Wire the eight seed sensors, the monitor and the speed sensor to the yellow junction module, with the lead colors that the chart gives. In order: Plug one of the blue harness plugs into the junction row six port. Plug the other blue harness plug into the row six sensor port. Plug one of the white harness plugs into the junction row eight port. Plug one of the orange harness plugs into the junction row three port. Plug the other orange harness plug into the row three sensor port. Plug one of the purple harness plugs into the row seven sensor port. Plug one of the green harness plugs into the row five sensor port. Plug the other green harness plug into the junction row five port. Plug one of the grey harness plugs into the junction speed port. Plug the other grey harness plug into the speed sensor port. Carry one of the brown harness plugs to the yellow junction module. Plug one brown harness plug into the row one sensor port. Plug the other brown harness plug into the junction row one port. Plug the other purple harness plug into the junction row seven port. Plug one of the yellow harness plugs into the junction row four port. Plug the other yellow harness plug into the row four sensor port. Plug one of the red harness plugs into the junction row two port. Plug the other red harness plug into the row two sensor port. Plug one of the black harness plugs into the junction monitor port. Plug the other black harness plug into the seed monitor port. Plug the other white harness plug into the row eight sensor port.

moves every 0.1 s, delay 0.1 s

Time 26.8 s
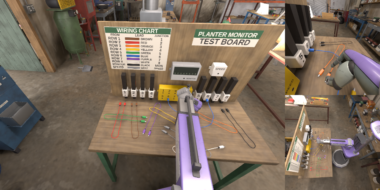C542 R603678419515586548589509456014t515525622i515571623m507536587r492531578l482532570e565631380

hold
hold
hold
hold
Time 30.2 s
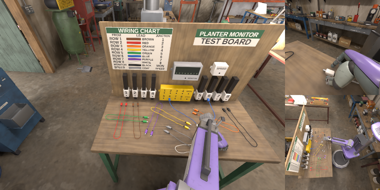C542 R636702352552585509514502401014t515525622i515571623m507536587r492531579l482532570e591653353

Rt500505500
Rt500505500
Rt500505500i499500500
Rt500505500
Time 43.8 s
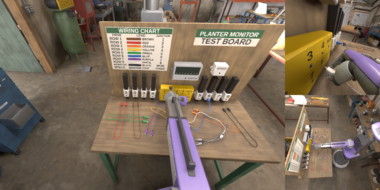C542 R585691443511586549599490494000t518536622i516561622m507532569r492529563l483531556e550647392

R502500503497495500500t500515494
R502500503
R502499503
R501499504
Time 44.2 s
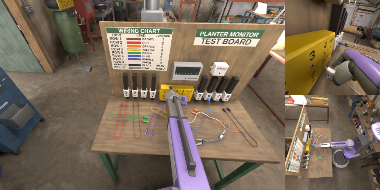C542 R586691444509588547600490499000t517537622i516561622m507532569r492529563l483531556e552647393

R501499505
R500499505
R501499504
R501499503
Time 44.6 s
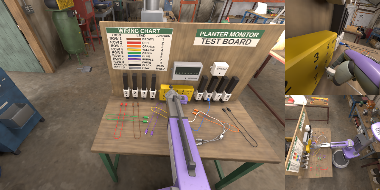C542 R586691446509588547600490499000t516537622i516562622m507532569r492529563l483531556e552647395

Rt503518492i503481494
R500500501t504522490i504478492
Rt505525488i505474490
Rt506530485i506469487
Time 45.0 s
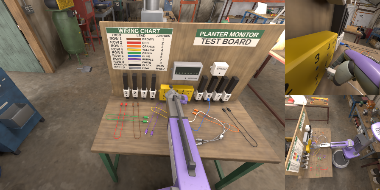C542 R586691447509588547600490498000t515537622i516561622m507532569r492529563l483531556e552647396

R499500503500503500500t506532482i506466484
R498500504500506501500i507466485
R499500506500507502500
R499501506501505503500
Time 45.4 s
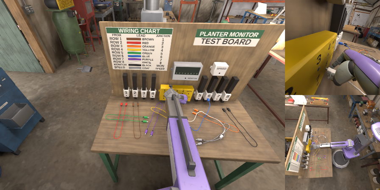C542 R586691447511588547599491493000t515538621i516562622m507532569r492529563l483531556e551646398

R500501506501504504500
R500501507501503506500t508530484i507465484
R500501507501502507500
R501501507501502508500
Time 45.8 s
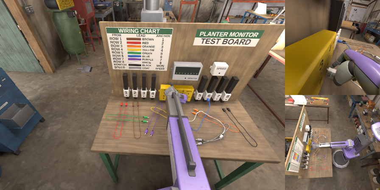C542 R586691449508588547599498487000t513539621i516563622m507532569r492529563l483531556e552645401

R501501508502501509500
R501501508502500509500t511529484
R500501506501500506500
hold
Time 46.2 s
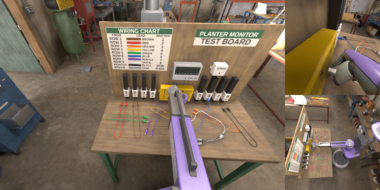C542 R586691450499588548598509485000t512539621i516562622m507532569r492529563l483531556e556643402

hold
R499501502t509523489i505472490
R500501499t503508497i501490498
Rt500499500i500501500r500500499l501500500
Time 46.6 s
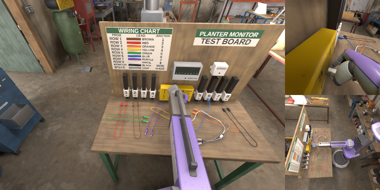C542 R586691450499588548598510485000t513539621i516562622m507532569r492529563l483531556e556642402

Rr500500499l501500500
Ri500501500r499500500l500500501
R500499499t500499500r499500500l500500501
R500491493500499501500t500497500i500502500r500500501
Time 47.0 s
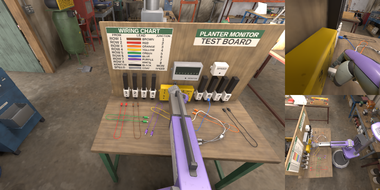C542 R586691449498587548598510485000t512537621i515565623m507532569r492529563l483531556e557642401

R503483485500497500500t501490500i500506500m500500504r500500503l500500502
R515478475502489499500t502488500i499510500m500501506l500500508
R529479469503479499500i499507500m499502512r499501508l500499508
R540486468504472499500i500502500m499502510l500500506
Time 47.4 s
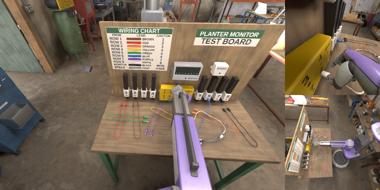C542 R590685442493587549599510496010t513527621i515573623m507533574r492529567l482531560e560638394

R545494472504468498500t501498501i500498501m499501504
R546499474505467499500i500497501m500501503r500501503l500501502
R546501476506467499500m500501503r500501503l500501502
R546504478506467500500i500498500m500501504r500501503l500501502
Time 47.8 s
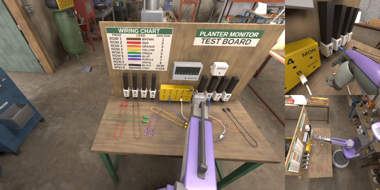C542 R607683431472584546591508540014t514524622i515572623m507534582r492530574l482531565e583636373

R544507480506467500500m500501503r500501504l500501505
R536514485506468501500m500501503l500501505
R526519489505471502500m500501502
R514520494503481502500
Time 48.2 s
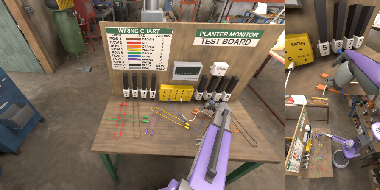C542 R623688423451581534560503580014t515524622i515571623m507535586r492531578l482532570e618644362

R505517498
R500510500501498500500
hold
R500500499500500500500
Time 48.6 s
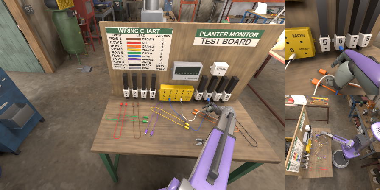C542 R625693422449580531554501584014t515524622i515571623m507536587r492531579l482532570e622649362

hold
R498501501500501500500
R492505508500505500500
R485511514500508500500
R484517515500509500500
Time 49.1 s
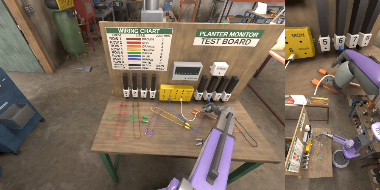C542 R623694424449580533556502583014t515524622i515571623m507536587r492531579l482532570e620650363

R486520513500507500500
R491517507500504500500
R496512502t500502500i500495500
R499506500t500506500i500492499
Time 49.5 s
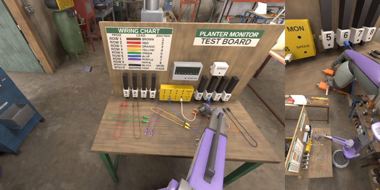C542 R618701429452580537564502577014t515524622i515571623m507536587r492531579l482532570e613656367

Ri501493499
Rt499504500i501495499
Rt499505500i500499500
Ri499502501
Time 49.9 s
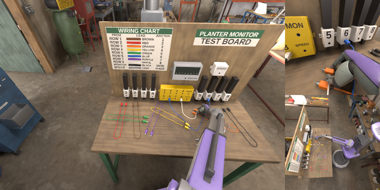C542 R618703429453580537564502577004t516530622i516563622m507536587r492531579l482532570e613657367

Rt499505500
Rt499504500i500498500
Rt499504500i500496499
Rt499500500i500499500
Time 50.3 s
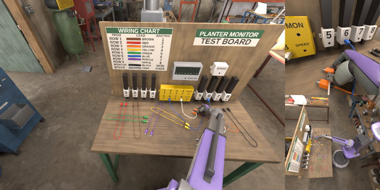C542 R618703429453580537564502577000t516536622i515564622m507536587r492531579l482532570e613657367

Rt501513495i502486497m500500498r500500497l501500499
Rt503526487i505473491m500498496r500499496l501499496
Rt505535479i507463483m500498496r500499496l502499496
Rt505535480i507464483m500498496r500499496l502499496
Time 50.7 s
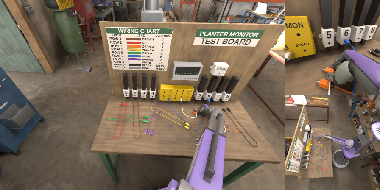C542 R618703429453580537564502577000t516537622i516561622m507535585r492531577l482532569e613657367

Rm500498496r500499496l502499496
Rt505535480m500498496r500499496l501499496
Ri507464482m500499496r500499496l501499496
R499493499i507463482m500499496r500499496l501500497
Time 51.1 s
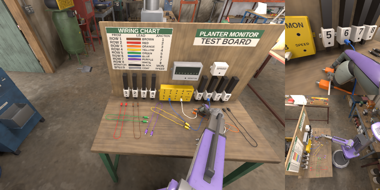C542 R618703429453580537564502577000t516538622i516561622m506533581r492530573l484530563e613657367

R498485499500501500500t505536479m500499496r500499496l500500497
R485474499501509499500m500499496r500499496
R471466499501518498500m500499496r500499496l500500498
R460467500502523498500
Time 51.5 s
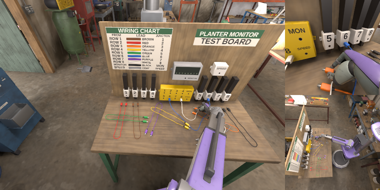C542 R616698429455580540568502574000t515537622i516561622m506532576r492528568l484530559e608653366

R457473502502524498500m500500497r500500497l500501499
R456476503502524498500
R457476505502524497500
R459476506502524497500m500501498r500501498
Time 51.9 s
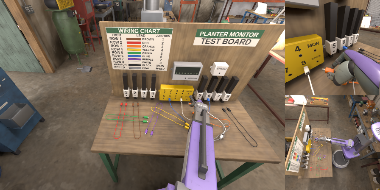C542 R600686430473580553588498547000t515537622i516561622m507532572r492528566l483531557e581643365

R457475507501527497500
R453473509501530496500
R457482516501528496500
R465497525501523496500
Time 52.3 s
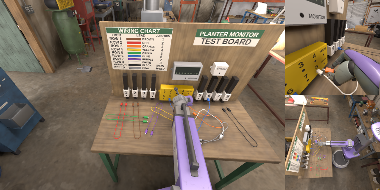C542 R583675433499580560599493511000t515537622i516561622m507533571r492529565l483531557e553636372

R479505525500514498500
R492504518
R500501508
R502500502500500500500
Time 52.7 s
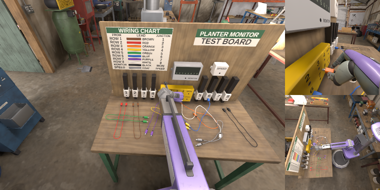C542 R574675442515579559599490489000t515537622i516561622m507533571r492529565l483531557e539637387

hold
hold
hold
hold
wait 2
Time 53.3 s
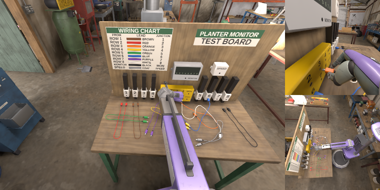C542 R574675443515579559599490489000t515537622i516561622m507533571r492529565l483531557e540637388

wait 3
R499499500
R499500501
R499500502
R500499503
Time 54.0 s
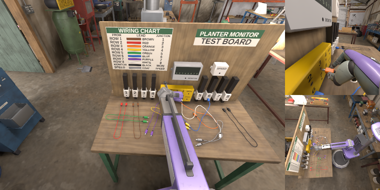C542 R574676443515579559599490489000t515537622i516561622m507533571r492529565l483531557e539637388

R501499504
R501499505
R501499505
R501499504
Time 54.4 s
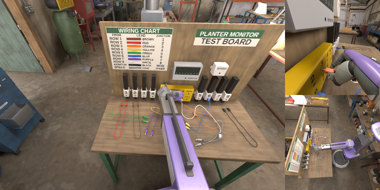C542 R574676445515579559599490489000t514538622i516561622m507533571r492529565l483531557e539638390

R500500504
Rt510536479i507464483m500500499r499500498l501500500
hold
hold
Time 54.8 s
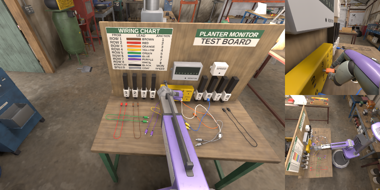C542 R574675446515579559599490489000t512539621i516562622m507533570r492529564l483531557e539637392

R500501498
R499501495
R500500493
R500499492
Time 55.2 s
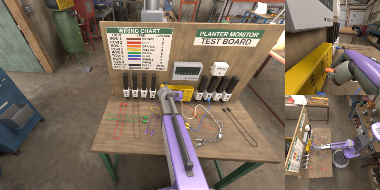C542 R574676444515579559599490489000t515538622i516561622m507533570r492529564l483531556e539638389

hold
R500499497
hold
hold
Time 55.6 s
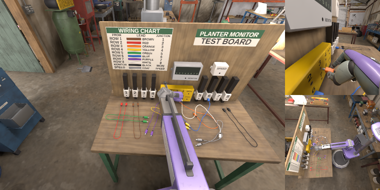C542 R574676443515579559599490489000t516538622i516561622m507533570r492529564l483531556e539637388

hold
hold
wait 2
R500499500499500500500
R499499501498500501500t505535479i508463482
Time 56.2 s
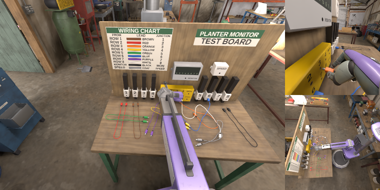C542 R574676443515579559599490489000t517538622i516561622m507533570r492529564l483531556e539637388

R499499502
R500499503
R501499503
R501499504
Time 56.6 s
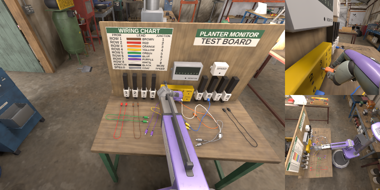C542 R573676444514580558599491489000t517538622i516561622m507533570r492529564l483531556e539637390

R501499505
R501499505
hold
hold
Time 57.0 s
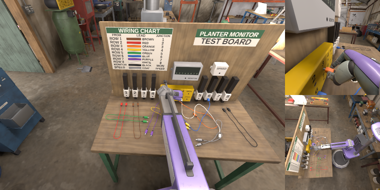C542 R574675446514580558599491489000t516538622i516561622m507533570r492529564l483531556e539637392

R500500501
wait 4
Rt504535479
hold
R499500501500501500500
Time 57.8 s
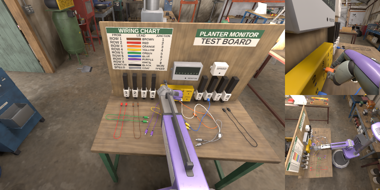C542 R574675446514580558599491489000t516538622i516561622m507533570r492529564l483531556e539637392

R498500501500504500500
R498500502501505500500
R499500504501504500500
R499501505500504500500
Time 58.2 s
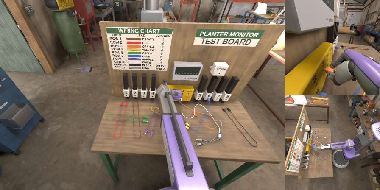C542 R573675446517580557598490484000t516538622i516561622m507533570r492529564l483531556e538637394

R499501506500504501500
R499500506500504503500
R500500507501503506500
R500501507501502507500
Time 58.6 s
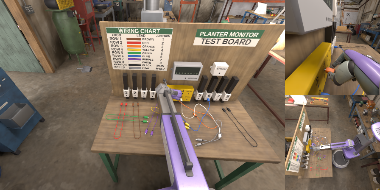C542 R573675447519580556597492478000t514539621i516562622m507533570r492529564l483531556e537637398

R500501508501502508500t508533481
R500500508501501508500
R501500509502500509500
R501501508502500508500
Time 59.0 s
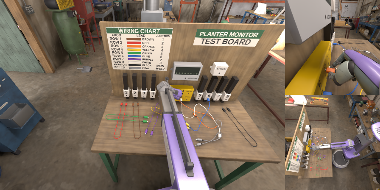C542 R573675449512581557597504474000t512540621i516562622m507533570r492529564l483531556e541633400

hold
hold
R499501502t509528485i506467486
R500501500t504513495i502485496r500500499l500500501
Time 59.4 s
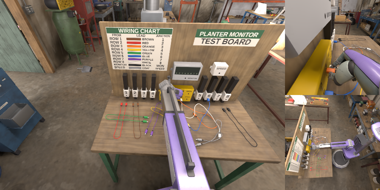C542 R574675449508581558596509474000t511540621i516562622m507533570r492529564l483531556e542632400

R500501500t499500500i500501500r500500501l500500501
Rt499500500r499500500l501500500
Rt500499500r500500499l501500500
R500499499i500499500r500500499
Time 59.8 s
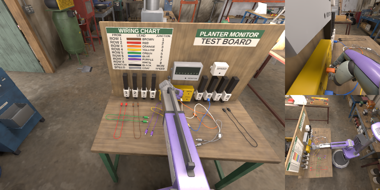C542 R574675449507581558596510474000t511538622i515565623m507533570r492528565l483531557e542632399

R500491493t500498499i499501500
R501482485500498501500t501492499i499505500m500500503r500500503l500500502
R510475472500491500500t502487500i499509500m500500507l500499505
R522475462500484499500t503489501i500508500m500502512r499502509l499501507
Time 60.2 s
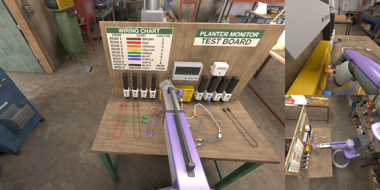C542 R574672446506581558596510475000t511535621i515567623m507533570r492528565l483531557e543629396

R533487457499477498500i500503500m500501506l500500508
R540503458497473498500i500499500m500501503r500501504l500501508
R543517461497476498500t501499500i500497500m500501503r500501503l500501507
R543524465498482497500r500501503
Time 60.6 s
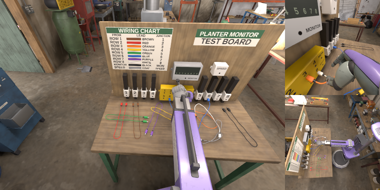C542 R585667430490583556600508505014t514525622i515573623m507534580r491530574l482531565e558625373

R543528467499486497500r500501503
R542530468500488497500m500501503l500501502
R540533470500489497500m500501503r500500501
R535535473499490497500
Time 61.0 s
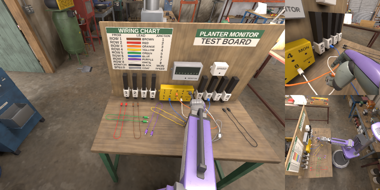C542 R602679416481584551596505528014t515524622i515571623m507535583r492531578l482532570e577634356

R521529483499494498500m499501503
R508520493
R501510499
hold
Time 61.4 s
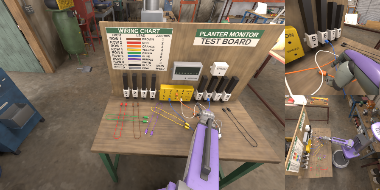C542 R612691408478585549593502537014t515524622i515571623m506536587r492531578l482532570e586644349

hold
hold
R504508496503501501500t500503500i500498500
R507517494506503502500t500506500i500495500
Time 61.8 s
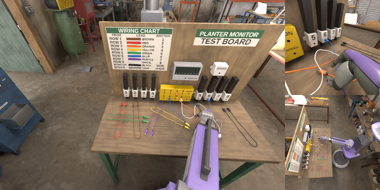C542 R612692408479584549593502537014t515524622i515571623m506536587r492531578l482532570e586645349

R507522495506503502500t500509500i500492499
R504521497504502502500t500504501i500496500
R502516498t500503501i500497500
R500511500501500500500t500503500
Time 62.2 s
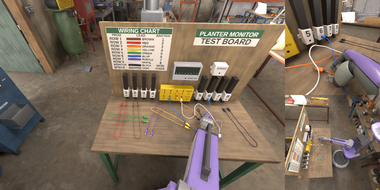C542 R614701407478580556594503534004t515531622i515565623m506536587r492531578l482532570e588653346

R499505503i500497500
R497502507t500505498i500496499m500500499r500500499
R497499509t501514495i502487497m501499497r500499497l501500498
R497499509t500496500i500502500m501500500r499500500l501500500
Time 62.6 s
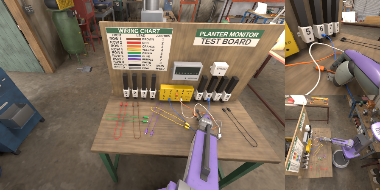C542 R614703409478580556594502534000t515538620i516559621m506536586r492531578l482532570e588656348

R497499506t500490501i499509501m500500501l500500501
R498500503t499487502
R499500502t500493501
hold
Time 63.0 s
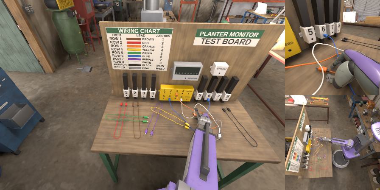C542 R613703411478580556594502534007t515529622i515567622m506536587r491531579l481532570e588656350

R499499503
R498499505r501500499
R497499507
R497500508
